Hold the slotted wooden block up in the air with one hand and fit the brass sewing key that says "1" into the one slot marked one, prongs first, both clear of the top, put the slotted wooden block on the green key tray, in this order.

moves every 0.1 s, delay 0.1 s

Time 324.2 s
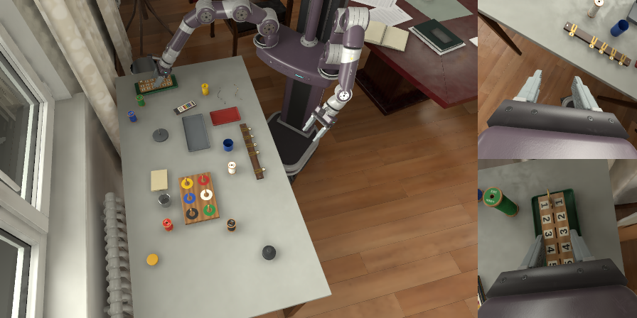C558 R386838590444581482469500595049e465740606 L582803472453582468444500583060e613698529

hold
hold
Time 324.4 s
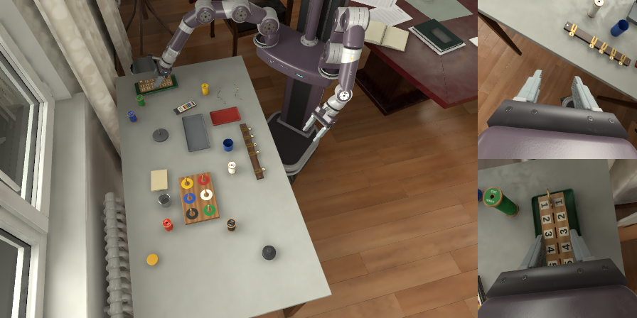C558 R386838590444581482469500595049e464739606 L582803472453582468444500583060e613698529

R501501500501500500518
hold
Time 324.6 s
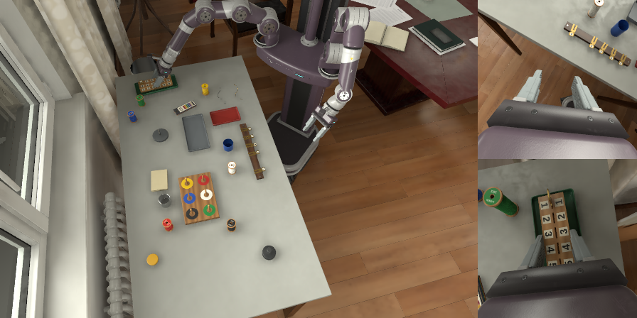C558 R386838590444581482469500595049e464739606 L582803472453582467444500583060e613698529

hold
hold
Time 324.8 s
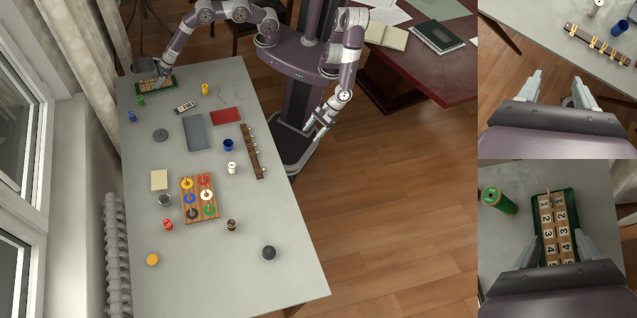C558 R386839590444581483469499595067e464740606 L582803472453582467444500583060e613698529

R502491501
R502478501
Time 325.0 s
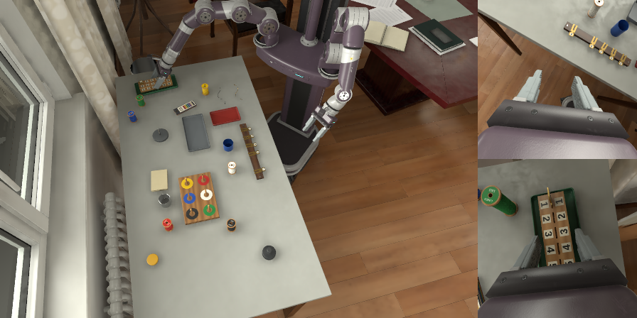C558 R386839590444581483469499595067e464740606 L582803472453582467444500583060e613698529

R507466502500500500527
R517459505
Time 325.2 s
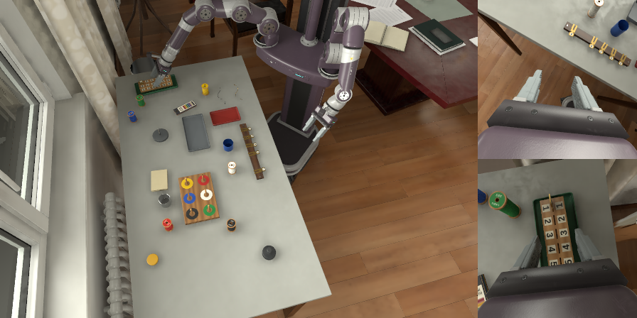C558 R386833590444581483469499595067e465736606 L582803472453582467444500583060e613698529

R527456508
R534456511
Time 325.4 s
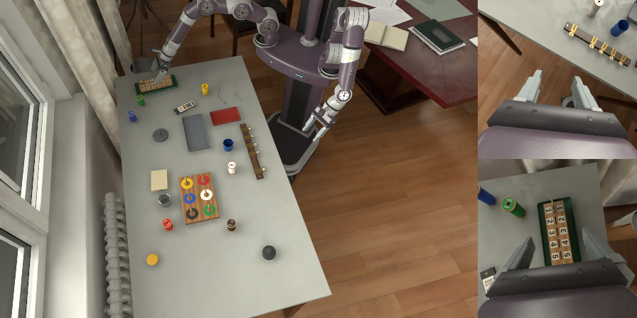C558 R389825591444581483469499595094e467728606 L582803472453582467444500583060e613698529

R535462511
R529472509
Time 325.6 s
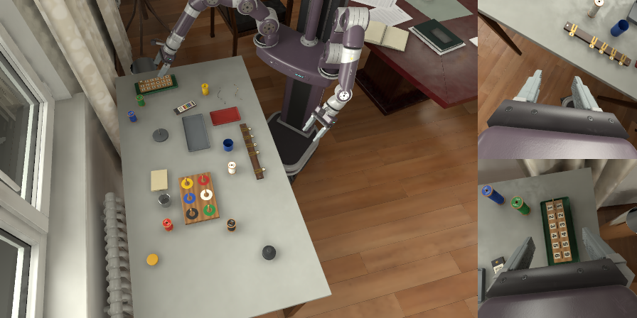C558 R396816594443581483469499595094e474719608 L582803472453582467444500583060e613698529

R520483506
hold
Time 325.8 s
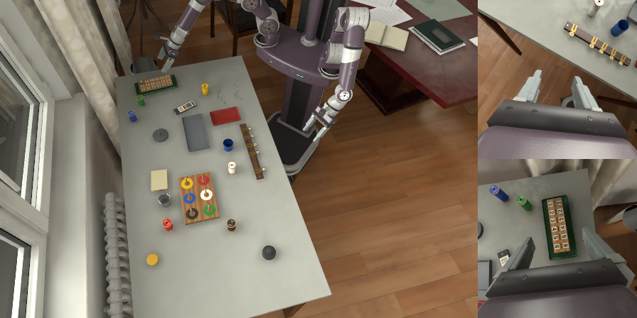C558 R401810595443581483470499595094e479712609 L582803472453582467444500583060e613698529

hold
R502501500
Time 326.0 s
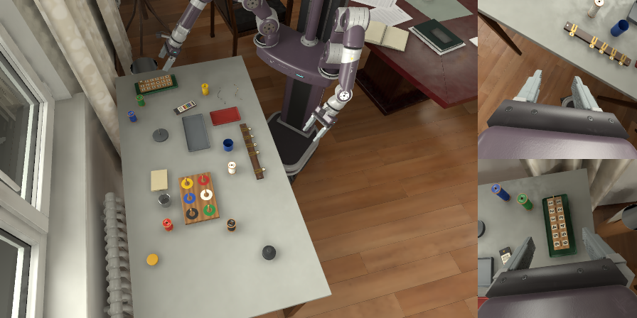C558 R403809596444581483469499595094e481710610 L582803472453582467444500583060e613698529

hold
hold
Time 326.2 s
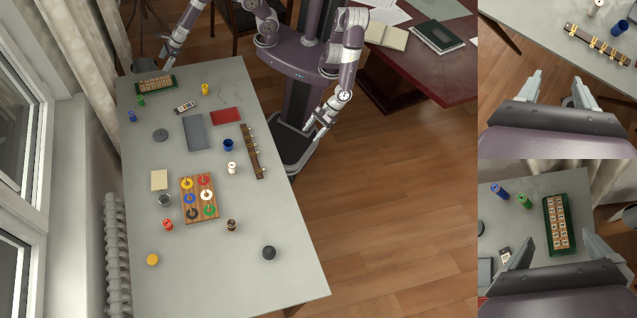C558 R403810595444581483469499595094e481710610 L582803472453582467444500583060e613698529

hold
hold
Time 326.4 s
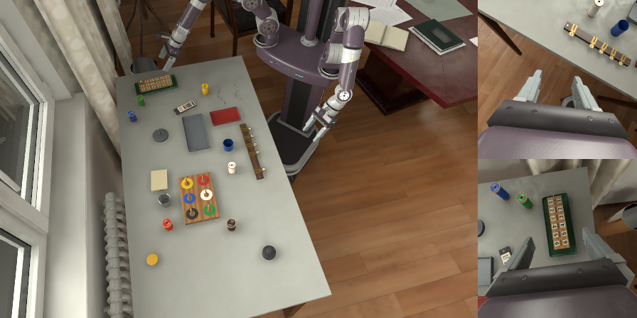C558 R403810595444581483469499595094e481710610 L582803472453582467444500583060e613698529

hold
hold
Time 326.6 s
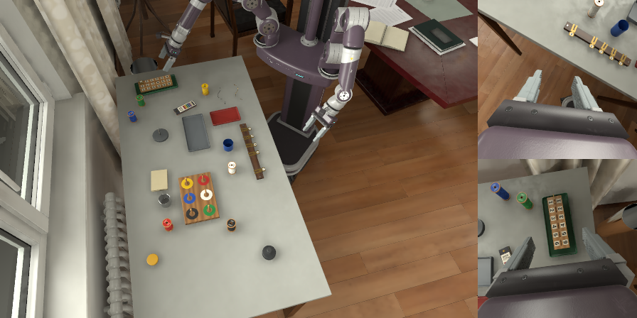C558 R403810595444581483469499595094e481710610 L582803472453582467444500583060e613698529

hold
hold
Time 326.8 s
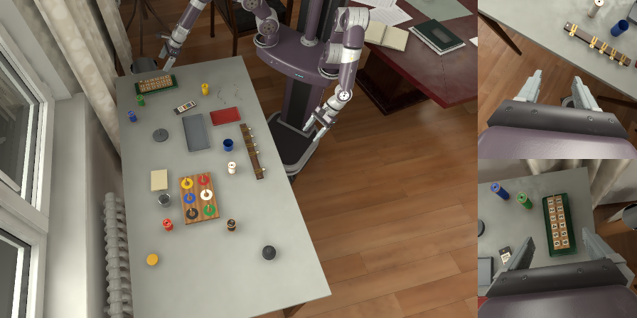C558 R403810595444581483469499595094e481710610 L582803472453582467444500583060e613698529

done
